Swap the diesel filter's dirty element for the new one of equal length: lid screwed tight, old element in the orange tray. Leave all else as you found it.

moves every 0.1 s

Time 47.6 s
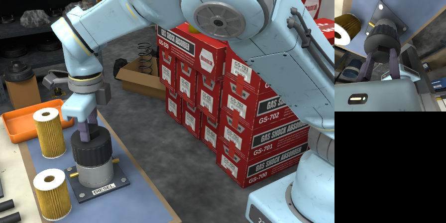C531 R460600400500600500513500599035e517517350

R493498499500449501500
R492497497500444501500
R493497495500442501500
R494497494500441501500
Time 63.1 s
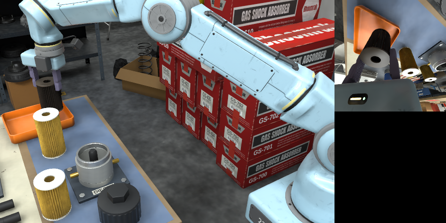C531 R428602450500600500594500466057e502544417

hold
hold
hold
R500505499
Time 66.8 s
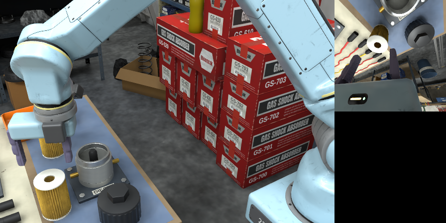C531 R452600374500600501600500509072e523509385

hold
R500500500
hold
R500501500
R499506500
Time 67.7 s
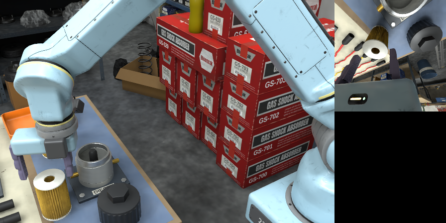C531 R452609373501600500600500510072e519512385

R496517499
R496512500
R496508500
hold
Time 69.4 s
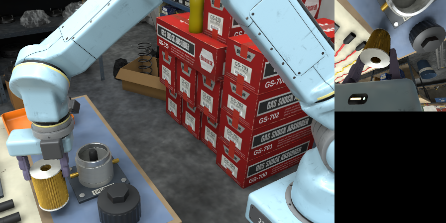C531 R450605373500600500599500512057e518512385

R506456510500494500500
R509456517500492500500
R514461524500489500500
R517469531501486500500
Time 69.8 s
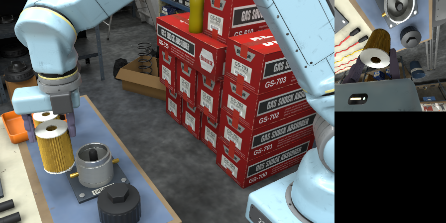C531 R455588381500600500597500526057e529505388

R520481537501485500500
R521491539500484500500
R519503534500485500500
R514512526500488500500
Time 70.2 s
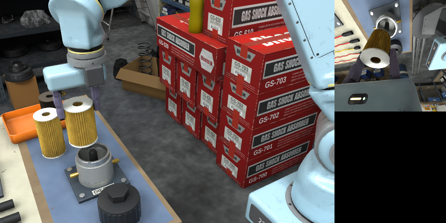C531 R464586396500600500588500547057e538500393

R508514515500492499500
R503511507500495500500
R501507502
hold
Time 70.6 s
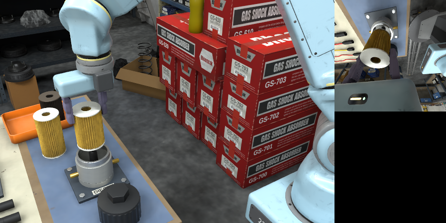C531 R466590399500600500585500552057e538501396

hold
hold
R500506499
R501512499
R501517500
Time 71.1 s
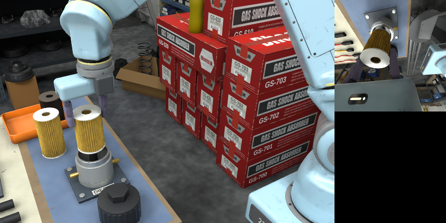C531 R466592399500600500585500552057e537501396

R500519500
R500520500
R500520500
R500523500
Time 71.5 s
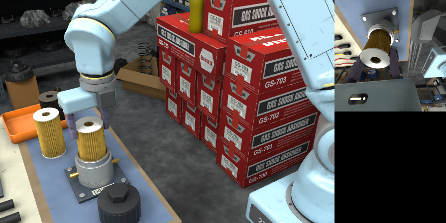C531 R466600399499600500585501552057e534503397

R500523500
R500522500
R500520501
R500516501
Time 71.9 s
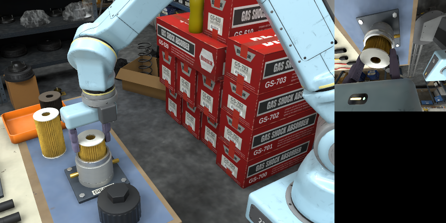C531 R466608399499600500585501552057e530506398

R500511500
R500507500
hold
R500502500
R500500500
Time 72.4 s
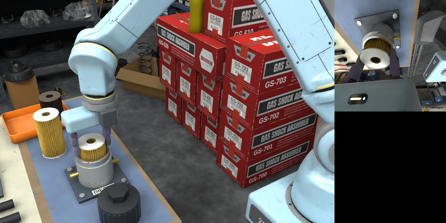C531 R466609399499600500585501552057e529506399

R500499500
hold
hold
R500499500500500499515
hold
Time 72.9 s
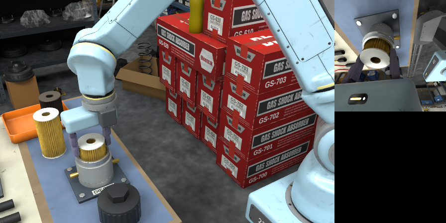C531 R466609399500600500585500552062e529507399

R500500500500500500500
hold
R501497501
R504491503
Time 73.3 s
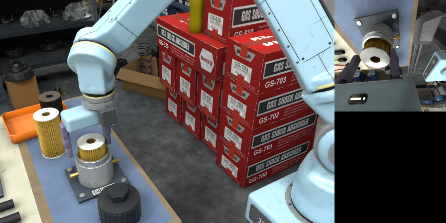C531 R466608399500600500585500552072e530506399

R507482500500499500500
R507473493500498500500
R510472481500497500500
R516481468500496500500
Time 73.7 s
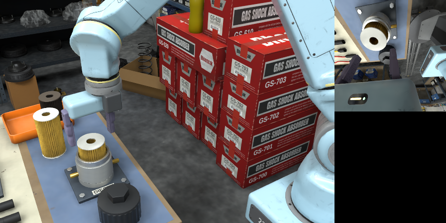C531 R470598394500600500583500555072e537501396

R521492460500496500500
R522501458500496500500
R519507462500496500500
R516512469500496499500
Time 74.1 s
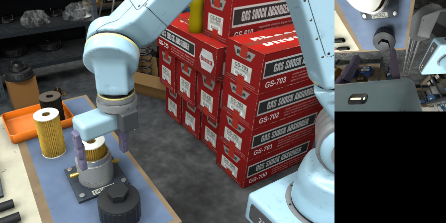C531 R478599377500600500580500560072e542497388

R511513479500497499500
R505512489
R502509496
hold
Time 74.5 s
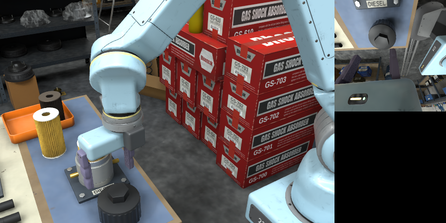C531 R480603372500600500579499562072e540498386

hold
hold
R499506500500499500478
R499513499
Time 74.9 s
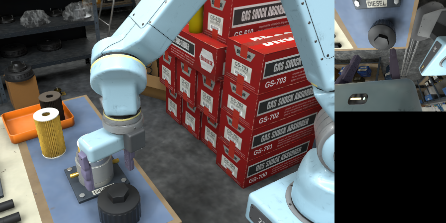C531 R480604372500600500578500562072e540498386

R499521499500499500500
R500524499500499501500
R499522499
R498517498500499500500
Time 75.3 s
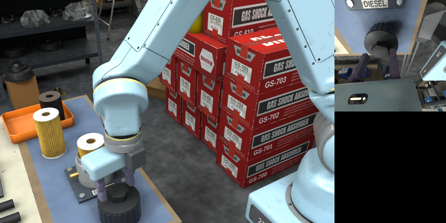C531 R480614372500600500577500563050e533502387

R497511498
R498507499
R499503499
hold
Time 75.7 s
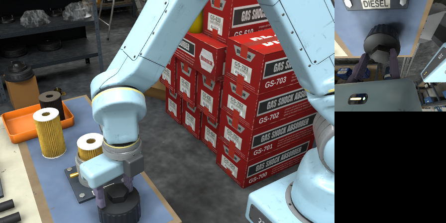C531 R479617371500600500577500564050e530504386

hold
R500500500
R500500500500500500460
R500500500500500500460
R500500500500500500460
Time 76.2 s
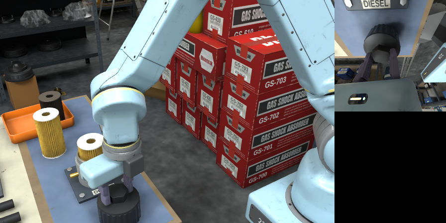C531 R479617371500600500577500564039e530504386

R500500500500500500461
hold
hold
R500499500
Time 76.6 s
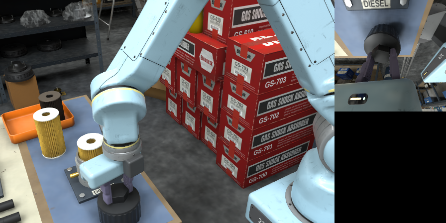C531 R479617371500600500577500564035e530504386

R500491500
R500479500
R499464502500498500500
R497453505500496500500
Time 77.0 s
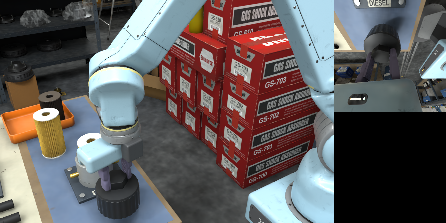C531 R479609371500600500576500565035e536500386

R494447510500493500500
R490449515500491500500
R484454523500488500500
R479462530500485499500
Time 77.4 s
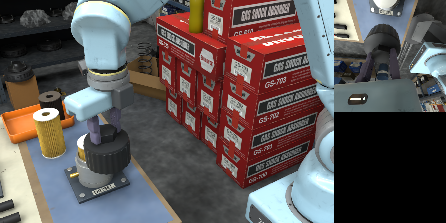C531 R475587378499600500567500574035e546496388

R474474538500482499500
R472487542500481500500
R476504537500482500500e481513525
R481517528500484500500e480517532
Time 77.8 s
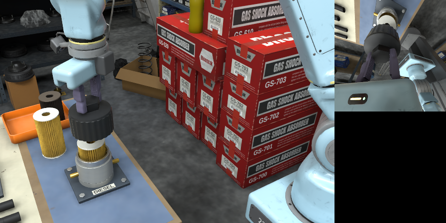C531 R464580395500600500545500589035e541500396

R488520517500489500500e485515529
R494517508500494501500e491509517
R499509501e496504506
R500504500500499500500
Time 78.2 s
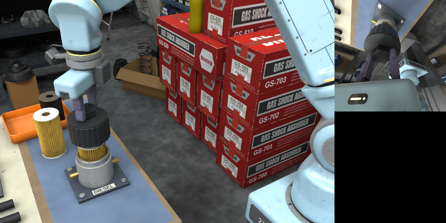C531 R461588399500600500535500594035e536504405

hold
hold
R500506500
R500512500
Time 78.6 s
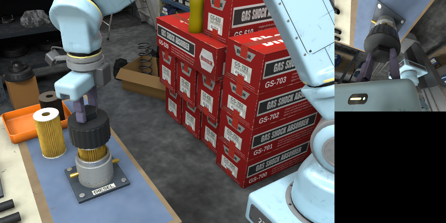C531 R461590399500600500534500594035e536504405

R500517500
R500518500
R500518500
R500514500
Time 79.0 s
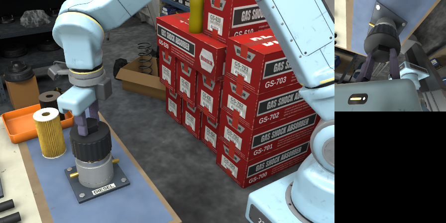C531 R461596399500600500534500594035e533507407

R500509500
R500506500
hold
hold
R500501500500501500500
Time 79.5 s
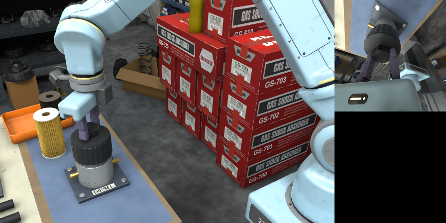C531 R461599399500600500534500594035e532508407

R500500500500503500500
R501500499500509500500
R502499499500517500500
R504499497500529500500
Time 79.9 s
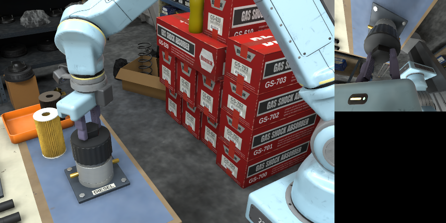C531 R462599399500600500543500590035e532507406

R505499496500540500500
R505499494500548500500
R504499493500552500500
R503499492500554500500
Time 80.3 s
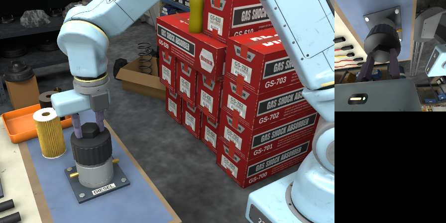C531 R464599397500600500592500540035e533504399

R501499492499554500500
R499499492499555500500
R498499492500554500500
R497499493500554500500
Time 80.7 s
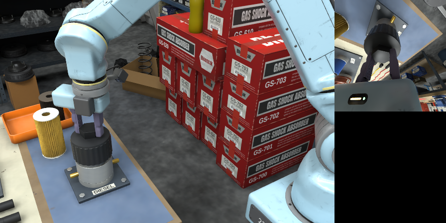C531 R463599393500600500592500461035e532503392

R495499493500554500500
R494499495500555500500
R493499496500556500500
R492500497500557500500
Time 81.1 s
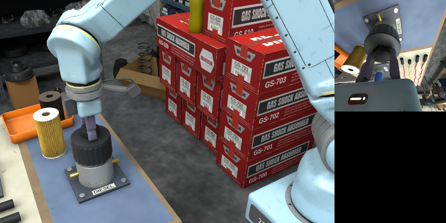C531 R461599391500600500534500406035e529504385

R492500499500557500500
R492500501500557500500
R492500502499557500500
R493500504499557500500
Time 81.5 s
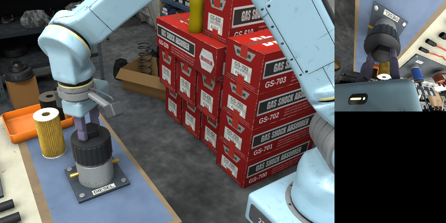C531 R457599392500600500452500413035e526506378

R494500505499557500500
R496500506499557500500e494504490
R497500507499557500500e495504490
R499500507499557500500e496504489
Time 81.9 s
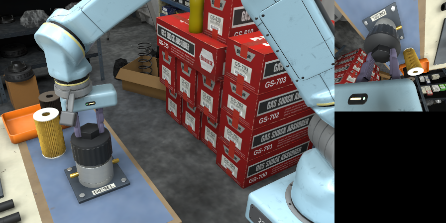C531 R455599395500600500402500479035e523508373

R500500507499557500500
R502500507499557500500
R504500506499557500500
R505500505499557500500
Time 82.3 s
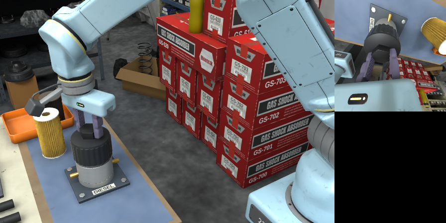C531 R456599398500600500419500559035e521510367

R506501504500557500500
R507501502500557500500
R508501501500558500500
R507501499499553500500
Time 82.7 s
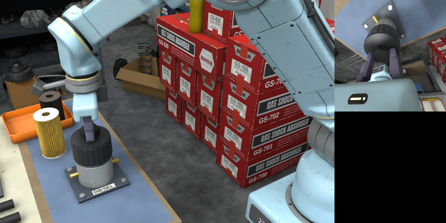C531 R459599400500600500492500600035e520512358

R506501498499546500500
R504501498499536500500
R503501498499526500500
R501501498499516500500
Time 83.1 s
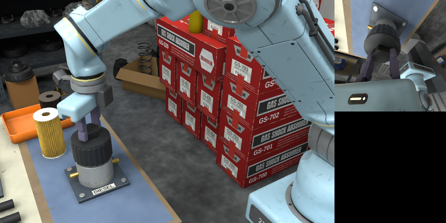C531 R462599399500600500545500589035e519515351

hold
hold
R499501499499500500515
hold
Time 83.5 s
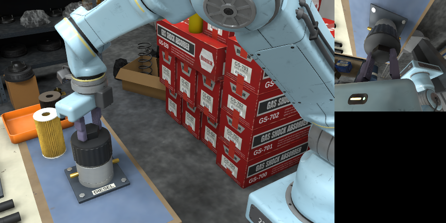C531 R462599399500600500550500586035e519515350

R499500500500498500500
R499500503500491500500
R499500506499483500500
R496500507500471500500
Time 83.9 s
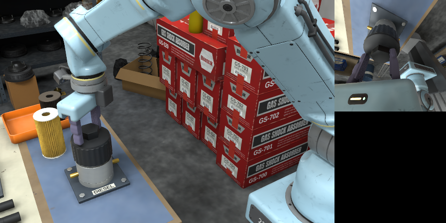C531 R461599400500600500540500592050e519515352

R493500504500460500500
R491500500500452500500
R489500499500447500500
R489500497500445500500
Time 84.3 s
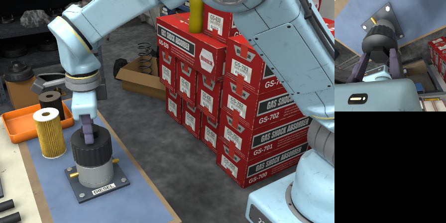C531 R458599401500600500473500596050e520512361

R490500494500445500500
R492499492500445500500
R493499491500446500500e503495518
R495500490500446500500
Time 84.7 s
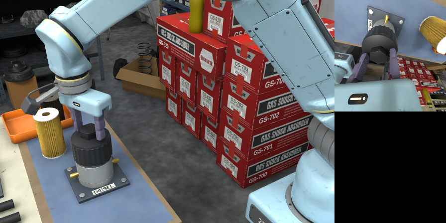C531 R454599398500600500411500546050e520510369

R498500489500445500500
R500500487500445500500
R502500488500445500500
R505499490500445500500
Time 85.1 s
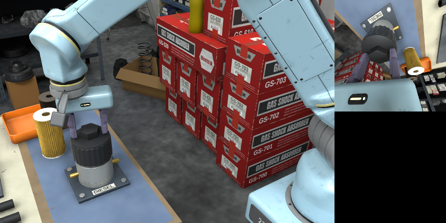C531 R454599393500600500406500465050e523508374

R507500491500446500500
R509500492500446500500
R510500494500445500500
R511500496500445500500
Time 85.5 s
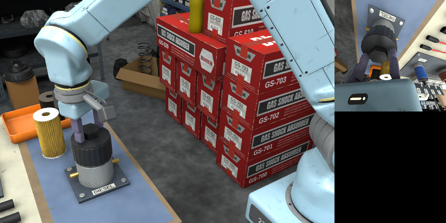C531 R457599390500600500461500408050e526506379

R512500499500446500500
R512500501500446501500
R511500503500445500500
R510499505500444500500
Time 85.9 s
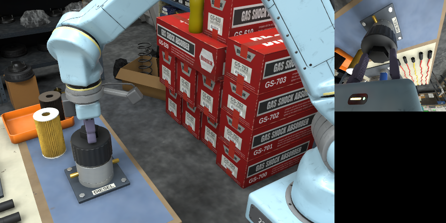C531 R462599390500600500541500409050e530503385

R509500507500446500500
R507500509500447500500
R505500510500447500500
R503500511500447500500
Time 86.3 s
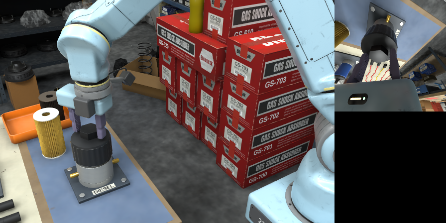C531 R465599392500600500590500457050e533503392

R502500512500448500500
R499500511500448500500e502504521
R497500511500448500500e500505522
R495500510500451500500
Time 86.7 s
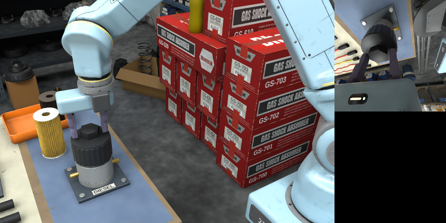C531 R465599398500600500591500542050e534504400

R494500508500454500500
R493500504500463500500
R493500499500474500500
R495500497500485500500
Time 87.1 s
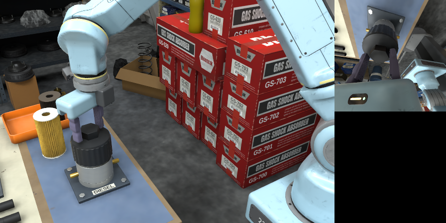C531 R462599400500600500554500584050e532506405

R498500498
R500500500500499500500
hold
R500500500500500500460
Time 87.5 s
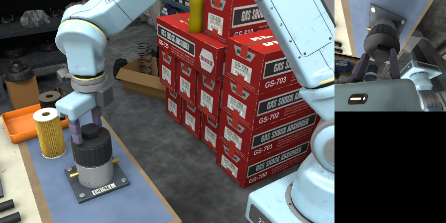C531 R462599399500600500550500587050e532507406

R500500500500500500460
R500500500500500500460
R500500500500501500460
hold
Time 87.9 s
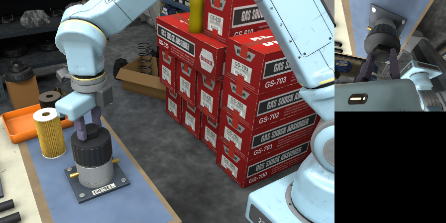C531 R462599399500600500550500587035e532507406

R500500501500500500500
hold
R501500500500506500500
R502501499500515500500
